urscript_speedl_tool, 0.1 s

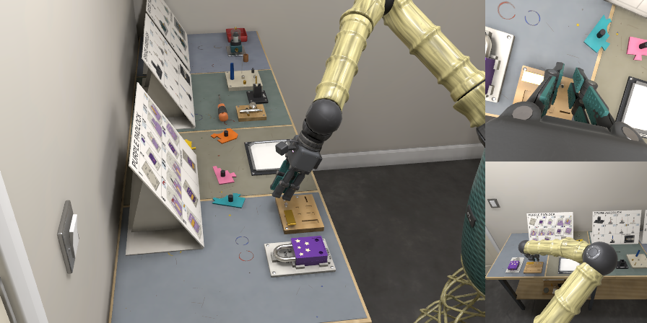R 98 856 1135, -41 91 -5, -12 0 99, 20. Base. Camera 930, 0 56 83, 100 1 0

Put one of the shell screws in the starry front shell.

speedl(in_tool([-0.002, 0.005, 0.004, 0.00, 0.00, 0.00]), a=5)
rq_move(210)
set_base([0.000, 0.000, 0.00])
